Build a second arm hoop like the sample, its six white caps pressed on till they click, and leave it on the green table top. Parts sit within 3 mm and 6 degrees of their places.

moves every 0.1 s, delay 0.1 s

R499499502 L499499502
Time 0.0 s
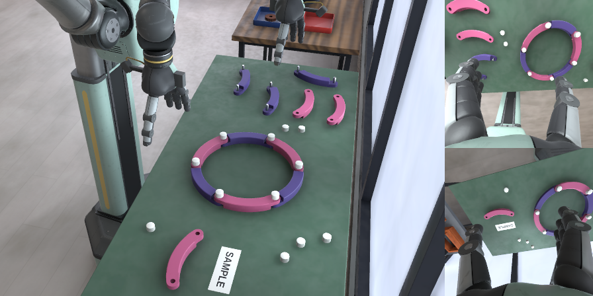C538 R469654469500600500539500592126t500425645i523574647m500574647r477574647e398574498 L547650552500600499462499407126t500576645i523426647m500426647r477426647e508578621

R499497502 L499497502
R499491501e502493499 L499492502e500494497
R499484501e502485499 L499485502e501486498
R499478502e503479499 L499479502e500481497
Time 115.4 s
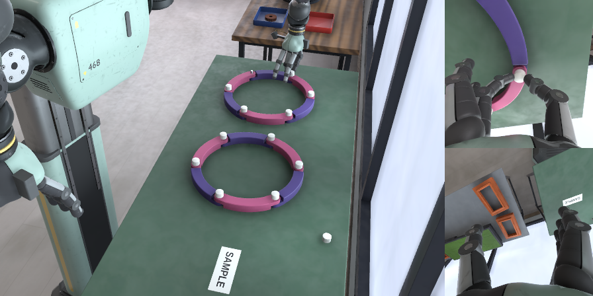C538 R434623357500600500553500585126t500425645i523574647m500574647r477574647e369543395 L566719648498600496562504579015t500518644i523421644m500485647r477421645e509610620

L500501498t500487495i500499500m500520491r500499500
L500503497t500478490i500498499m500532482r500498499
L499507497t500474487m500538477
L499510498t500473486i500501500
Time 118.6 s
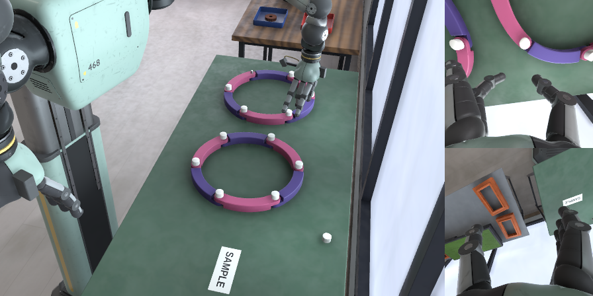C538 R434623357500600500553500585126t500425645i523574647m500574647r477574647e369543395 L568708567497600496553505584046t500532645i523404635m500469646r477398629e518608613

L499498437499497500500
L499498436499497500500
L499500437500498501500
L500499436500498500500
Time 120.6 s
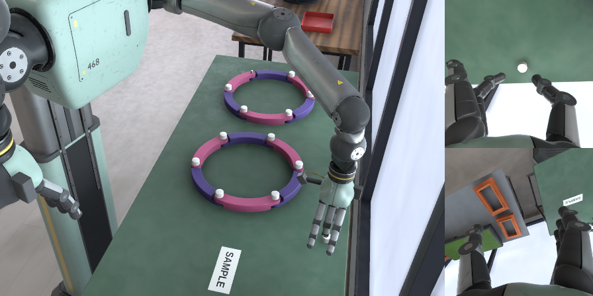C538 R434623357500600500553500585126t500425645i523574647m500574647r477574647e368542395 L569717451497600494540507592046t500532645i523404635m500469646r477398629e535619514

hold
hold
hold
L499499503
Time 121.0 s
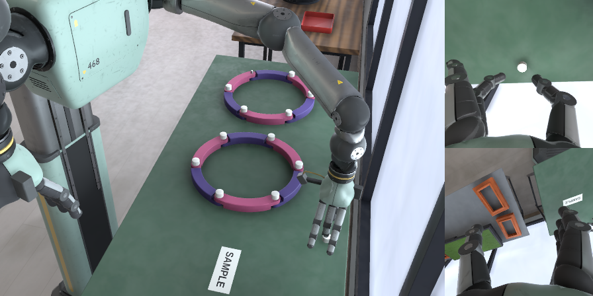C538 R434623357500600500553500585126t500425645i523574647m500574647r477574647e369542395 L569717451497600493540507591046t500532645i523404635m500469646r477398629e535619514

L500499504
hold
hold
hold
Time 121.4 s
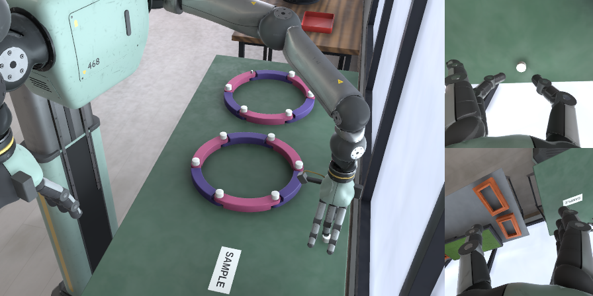C538 R434623357500600500553500585126t500425645i523574647m500574647r477574647e369542395 L570717452497600493540507592046t500532645i523404635m500469646r477398629e535619515

hold
L499510502t500496500i500493494m500503501
L499521503t500493500m500506501
L498523503t500489500m500509501
L499517501t500488500m500511500e495509490
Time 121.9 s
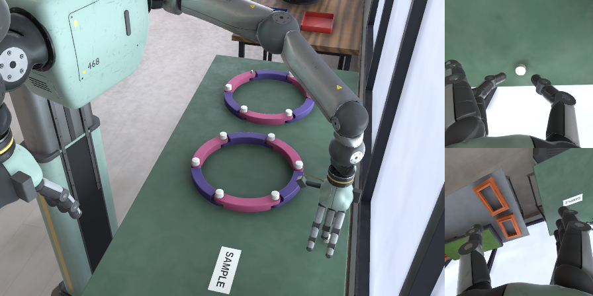C538 R434623357500600500553500585126t500425645i523574647m500574647r477574647e369542395 L570723452497600494540507592039t500529645i523401632m500472647r477398629e533623513

L499511501t500487500m500512500
L500504502t500497499m500503499
Lt500495498i500499499m500508497r500501501
Lt500492497i500502501m500514495r500503503
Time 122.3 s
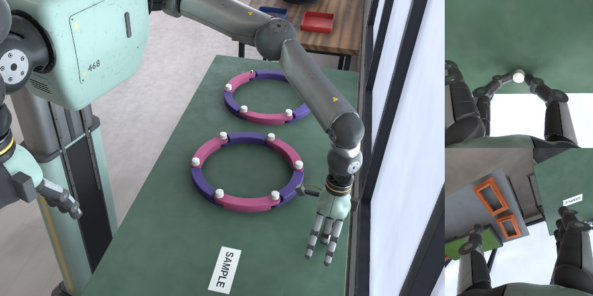C538 R434623357500600500553500585126t500425645i523574647m500574647r477574647e369543395 L570727452497600493540507591019t500519645i523399631m500482647r477398629e533624512

Lt500487496i500505504m500519493r500505504
L499498501t500488496i500507505m500517494r500506505
L499492501i500505504r500506505
L499483502i500503502r500506505
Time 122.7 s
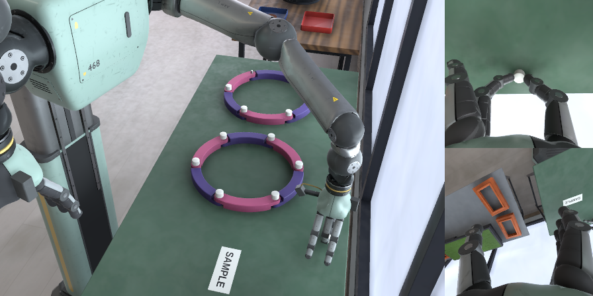C538 R434623357500600500553500585126t500425645i523574647m500574647r477574647e369543395 L569727452497600493540507591015t500517644i523408638m500484646r477403633e533623512

L499472506i500501501r500507505
L497465511500499500500r500507504
L496468522500498500500i500502501r500507504
L493478535500496500500i500501501r500507504
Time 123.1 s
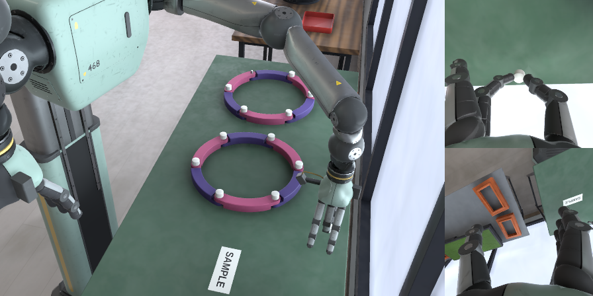C538 R434623357500600500553500585126t500425645i523574647m500574647r477574647e369543395 L569715455498600493539507592015t500517644i523410639m500484646r477411639e539616523

L491487549500495501500r500507504
L490492558500494501500i500502501r500507504
L489495562501493500500i500501501r500506503e505495562
L488495562501493500500r500505503e500495560
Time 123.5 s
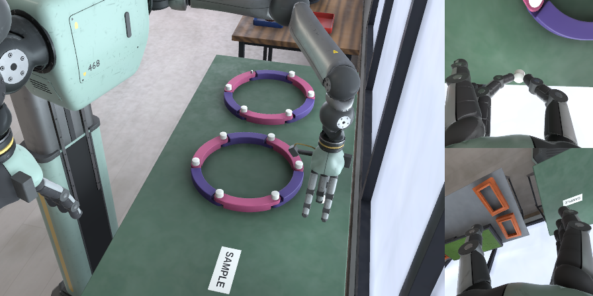C538 R434623357500600500553500585126t500425645i523574647m500574647r477574647e369543395 L565710477498600493531507595015t500517644i523412641m500484646r477418643e543614550

L488495562500493501500i500502501e496495559
L488496562500493501500i500501500
L489497562500493500500
L489498562501493501500i500501501
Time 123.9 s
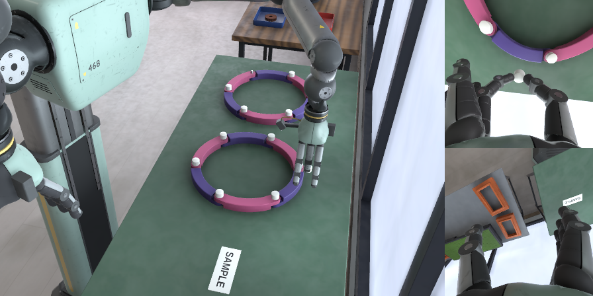C538 R434623357500600500553500585126t500425645i523574647m500574647r477574647e369543395 L560708504499600493520507598015t500517644i523414642m500484646r477422645e539612578

L488498562501493501500i500504502
L488497562500493500500
L489498562500494500500i500500499
L489499563501493500500i500501500
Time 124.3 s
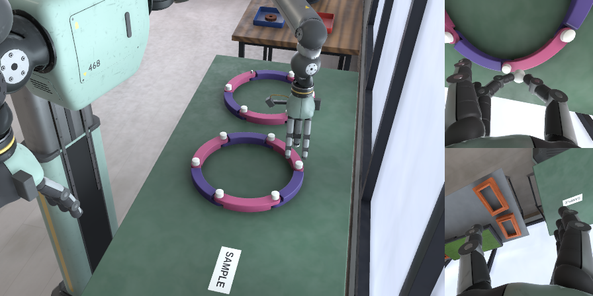C538 R434623357500600500553500585126t500425645i523574647m500574647r477574647e369543395 L555707531499600493510507599015t500517644i523418644m500484646r477422645e527611602

L488499562501493501500i500503501
L488499562500493501500
L489500561500493500500i500505502
L488501561501493500500
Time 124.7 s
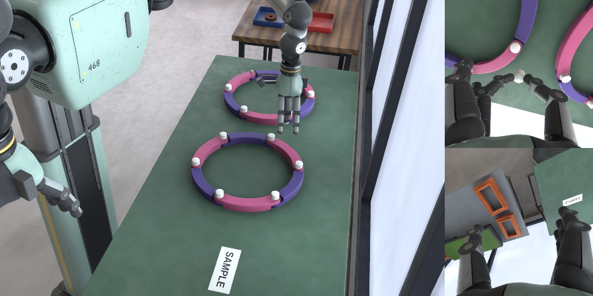C538 R434623357500600500553500585126t500425645i523574647m500574647r477574647e369543395 L550707559500600494499506600015t500517644i523420644m500484646r477422645e509608620

L488501561501493500500
L489501561501493500500
L488501562501493500500e460495520
L489502562500493500500e461498516
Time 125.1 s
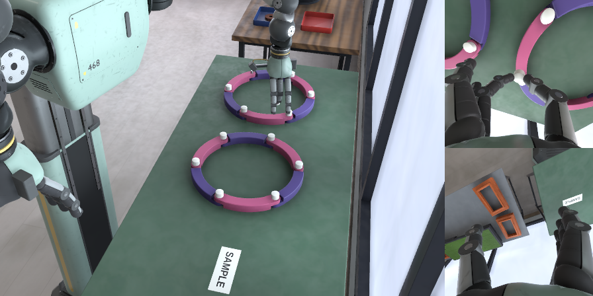C538 R434623357500600500553500585126t500425645i523574647m500574647r477574647e369543395 L545708586500600495488505599015t500517644i523422645m500484646r477422645e490605631

L488502562500493500500
L488503561501493500500
L489503561501493500500
L489504561500493500500
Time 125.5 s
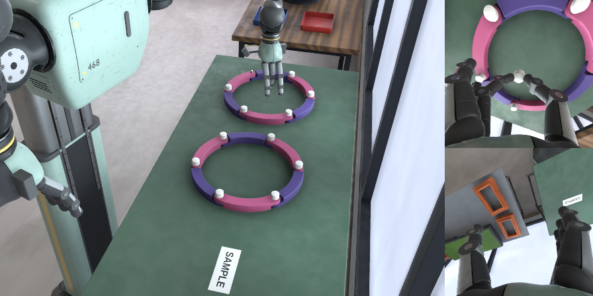C538 R434623357500600500553500585126t500425645i523574647m500574647r477574647e369543395 L539709613500600495478505597015t500517644i523422645m500484646r477422645e476602635

L488504561500493500500e484497503
L488504560501493500500e488501502
L490504556501494500500
L491505547500495500500
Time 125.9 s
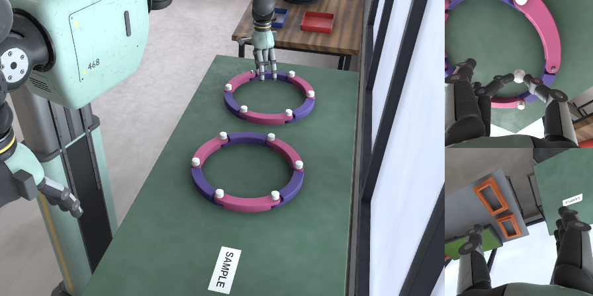C538 R434623357500600500553500585126t500425645i523574647m500574647r477574647e370543395 L534711640501600495468505595015t500517644i523422645m500484646r477422645e471601636

L494507533500496500500
L495508520501497500500
L497505508
hold
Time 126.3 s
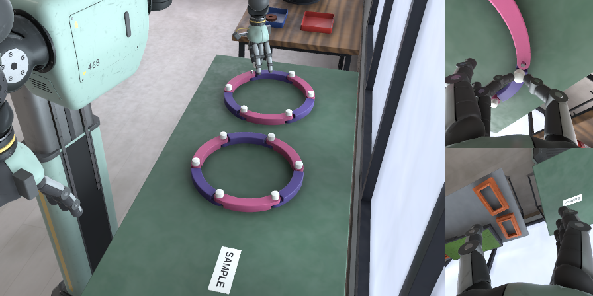C538 R434623357500600500553500585126t500425645i523574647m500574647r477574647e370543395 L532714653501600495463504593015t500517644i523422645m500484646r477422645e473602636

L499499499
hold
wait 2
L498499499
L498499498
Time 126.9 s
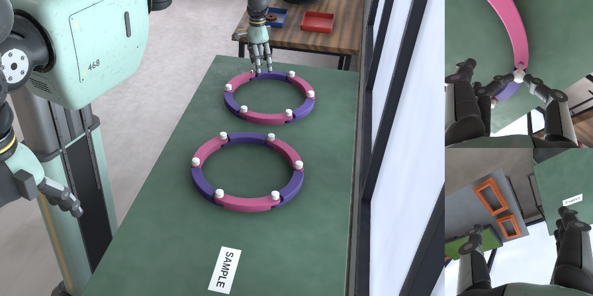C538 R434623357500600500553500585126t500425645i523574647m500574647r477574647e370543395 L532714653501600496463504593015t500517644i523422645m500484646r477422645e473602636

hold
hold
hold
L495501500499500500500
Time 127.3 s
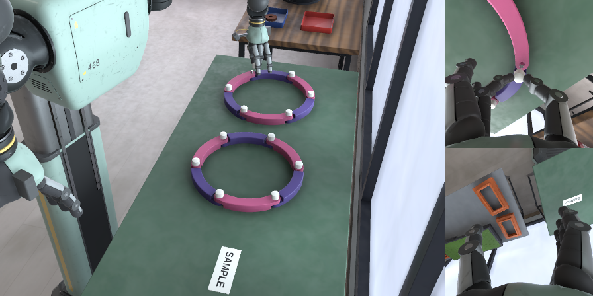C538 R434623357500600500553500585126t500425645i523574647m500574647r477574647e370543395 L532714652501600496463504593015t500517644i523422645m500484646r477422645e472602636

L492503499499500499500
L493504499499500499500
L494505499
L497505499
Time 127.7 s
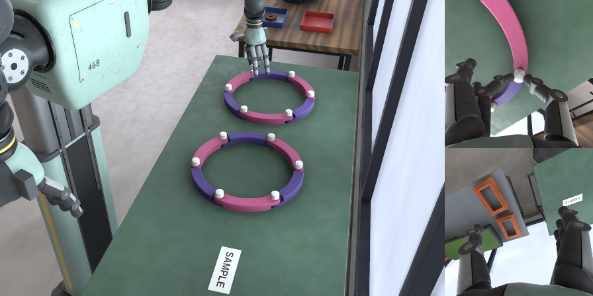C538 R434623357500600500553500585126t500425645i523574647m500574647r477574647e370543395 L529716652501600494463506593015t500517644i523422645m500484646r477422645e471602636

L499505500
L500505500
L499504500
hold
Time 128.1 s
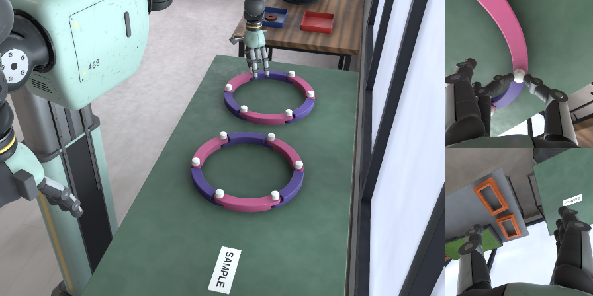C538 R434623357500600500553500585126t500425645i523574647m500574647r477574647e370543395 L529719652501600494463506593015t500517644i523422645m500484646r477422645e472603636

hold
hold
L497501499t500482492i500498499m500526487r500498499
L496504499t500474487m500537478
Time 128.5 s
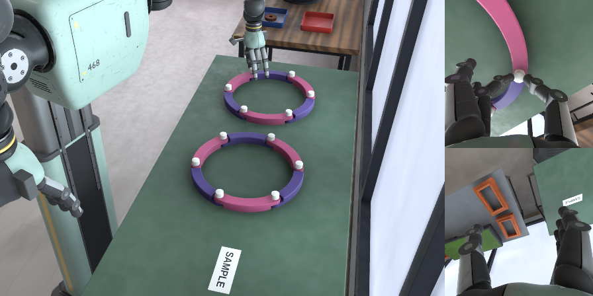C538 R434623357500600500553500585126t500425645i523574647m500574647r477574647e370543395 L529719652501600494463506593014t500517644i523422645m500485646r477422645e472603636

L497507499t500474486i500499500m500537477r500499499
L498510500m500537477
L498511500i500501501m500537478r500501500
L498512499m500538477
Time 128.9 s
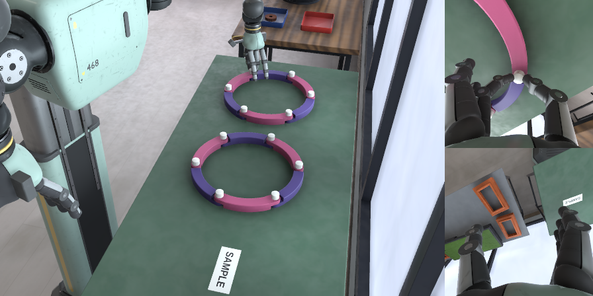C538 R434623357500600500553500585126t500425645i523574647m500574647r477574647e370543395 L529721652502600495463506593014t500515643i523421645m500484645r477421645e472603636

hold
hold
L498507500t500481492m500530485
L498504500t500493498m500511497
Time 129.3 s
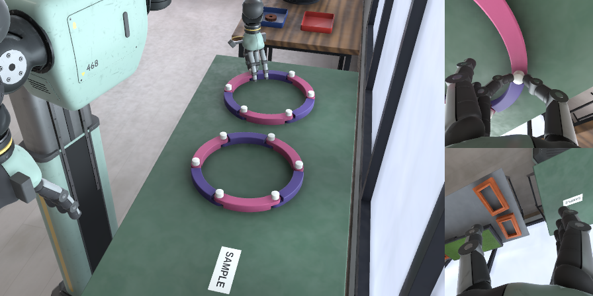C538 R434623357500600500553500585126t500425645i523574647m500574647r477574647e370543395 L529721652502600495463506593014t500515643i523422645m500484645r477422645e472603636

L498502500t500501500m500500501
L498500500e497504501
L498499500m500499500e498502501
Lt500500499
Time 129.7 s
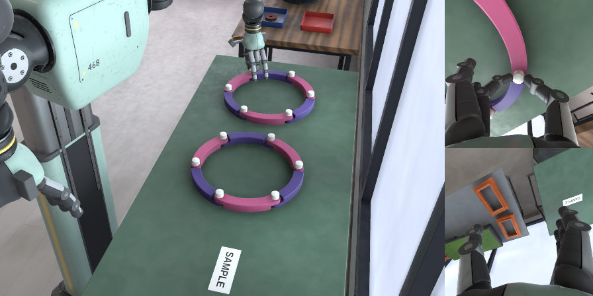C538 R434623357500600500553500585126t500425645i523574647m500574647r477574647e370542395 L529721652501600494463506593018t500518643i523422645m500482646r477422645e471604636

L498499499t500502499m500498499
Lt500506500i500492496m500496500r500492496
Lt500508501i500486492m500494500r500484491
Lt500507502i500485491m500496501r500483490
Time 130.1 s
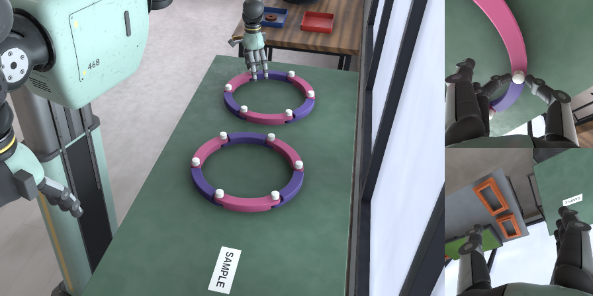C538 R434623357500600500553500585126t500425645i523574647m500574647r477574647e370542395 L529721652501600494463506593025t500521643i523416642m500479646r477416642e471604636

L499498500t500502502i500482487m500500501r500482487
L500497499499500499500t500496501m500505501
L500496498t500491500m500509500
Lt500497500m500502500
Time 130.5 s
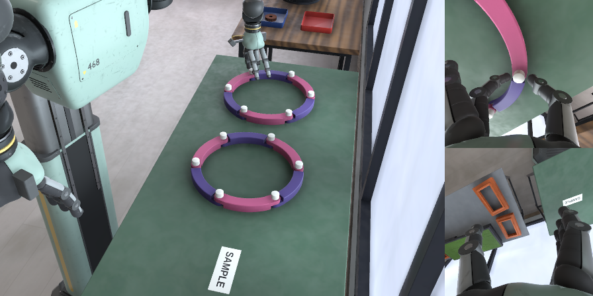C538 R434623357500600500553500585126t500425645i523574647m500574647r477574647e370542395 L529720652502600493463507593023t500521645i523399630m500481647r477399630e471603636

L499499500t500496499i500500501m500506498r500501501
Lt500493498i500506505m500511496r500504503
L499500500500500499500t500491497i500506505m500513495r500506505
Li500508507r500506505
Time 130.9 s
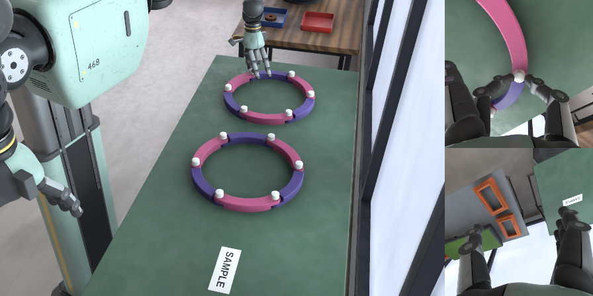C538 R434623357500600500553500585126t500425645i523574647m500574647r477574647e370542395 L529720652502600493463507593014t500518644i523404635m500486645r477401632e471603636

Lt500496499i500504503m500505499r500506505
Li500501500r500506504
L498499501i500499499r500506504
Li500500499r500506504
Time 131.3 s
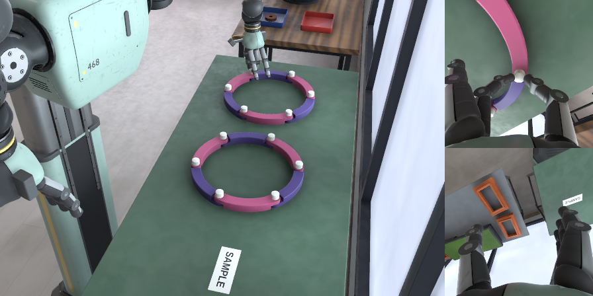C538 R434623357500600500553500585126t500425645i523574647m500574647r477574647e370542395 L529720652503600493463507593015t500518644i523408638m500485646r477408637e470603636

L499500500t500496499i500503502m500506498
hold
hold
L498500498
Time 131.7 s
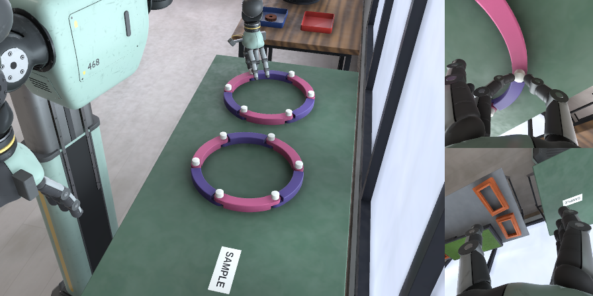C538 R434623357500600500553500585126t500425645i523574647m500574647r477574647e370542395 L529720652503600493463507593015t500518644i523410639m500485646r477412640e470603636

L498500497
L498499496
L497500496
L498500497
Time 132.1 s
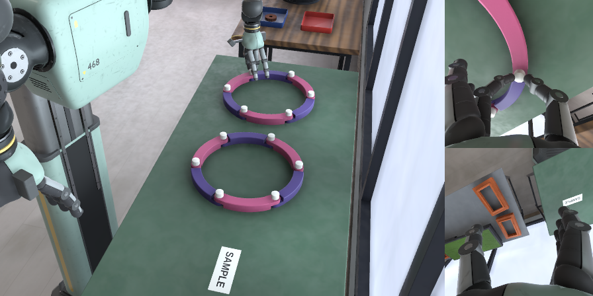C538 R434623357500600500553500585126t500425645i523574647m500574647r477574647e370542395 L528720650503600493463507593015t500518644i523411640m500486646r477412640e469603637

hold
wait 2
L498500501
L497500503
L496500504
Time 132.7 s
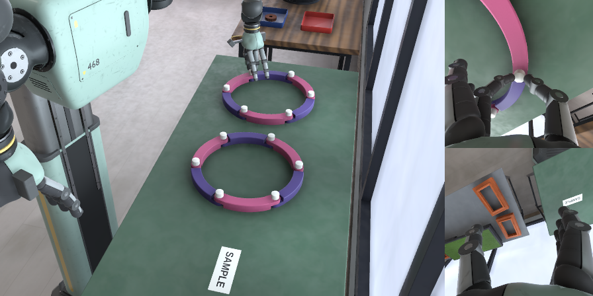C538 R434623357500600500553500585126t500425645i523574647m500574647r477574647e370542395 L528720650503600493463507593014t500518644i523411640m500486646r477412640e469603637

L496500504
hold
hold
hold
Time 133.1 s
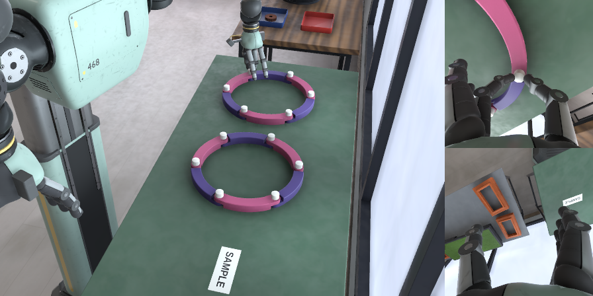C538 R434623357500600500553500585126t500425645i523574647m500574647r477574647e370542395 L527720651503600493463507593015t500517644i523411640m500485646r477412640e469603637

Lt500498499m500503499
L499501500t500499500m500501500
Lt500501500m500499500
L499500500
L499497500t500502500m500499500
L499493499t500502500m500499500
L499487496500502500500t500505500i500499499m500495500r500499499
L498483490500504500500t500509500i500493495m500491500r500492495
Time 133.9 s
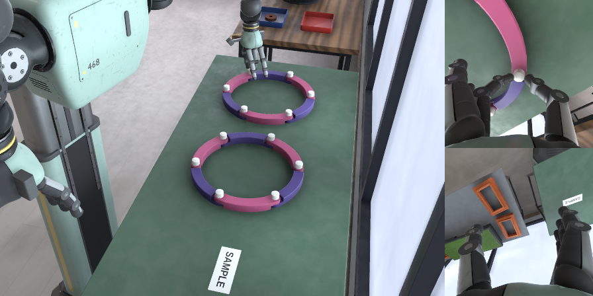C538 R434623357500600500553500585126t500425645i523574647m500574647r477574647e370542395 L527718651503600493463507593019t500519645i523411640m500483646r477412640e468602637

L495482477500509500500t500512500i500490493m500488501r500489493
L494483464500514500500t500510500i500489492m500489501r500490493e487494501
L492488452500518500500t500507500i500493494r500493494
L492493442500522500500i500496496r500495496
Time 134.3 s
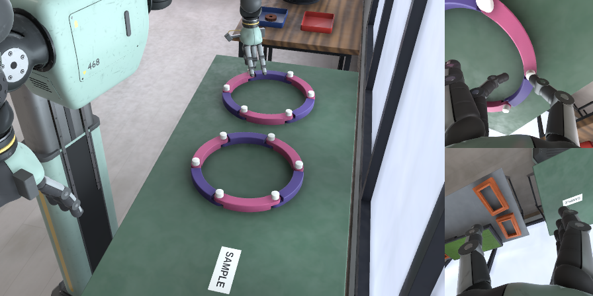C538 R434623357500600500553500585126t500425645i523574647m500574647r477574647e370542395 L526711639501600493479507598041t500530645i523401632m500472646r477402633e463598637

L492496440500523500500
L492498439500524500500i500496496e510499499
L491501439500524500500i500496496r500499499e514505499
L492502441499523500500
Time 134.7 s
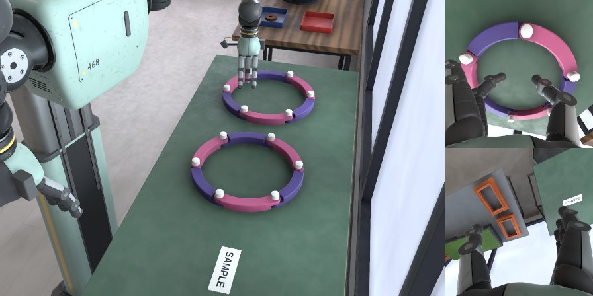C538 R434623357500600500553500585126t500425645i523574647m500574647r477574647e370542395 L523710612499600494515506599045t500532645i523402633m500470647r477398630e467598637

L492503447499521500500
L493504454499518500500
L495504467499513500500i500496496
L496504481500508500500i500494494
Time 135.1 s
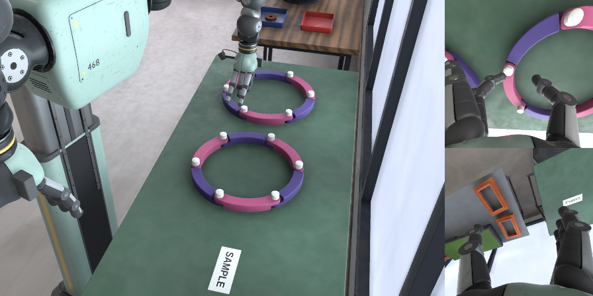C538 R434623357500600500553500585126t500425645i523574647m500574647r477574647e370542395 L520712590497600494543507590045t500532645i523402633m500469647r477397629e478600635

L497502492
hold
Li500496496
L500499500
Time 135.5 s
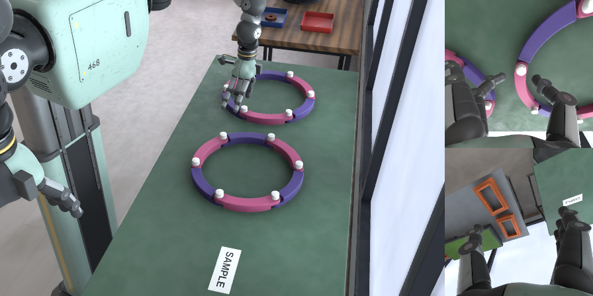C538 R434623357500600500553500585126t500425645i523574647m500574647r477574647e369542395 L520713587497600494547507588045t500532645i523401632m500469647r477397629e479600634

L500501500t500499500m500502500
L500507500t500495500m500505500
L500513500t500492500m500509500
L500515500t500489500i500496496m500511500
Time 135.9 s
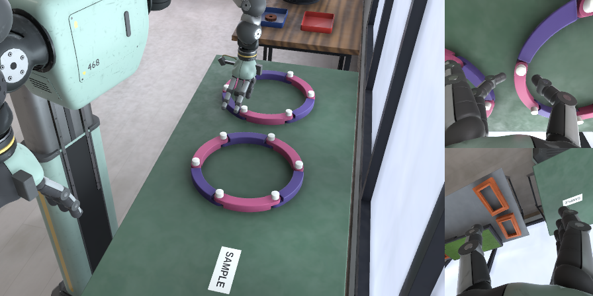C538 R434623357500600500553500585126t500425645i523574647m500574647r477574647e369542395 L520715586497600494547507588041t500531645i523402633m500472647r477397629e482601634

L500513501t500488500m500512500e507507498
L499508501t500488500m500511500
L499503500t500495500m500505500
Lt500495500m500505500
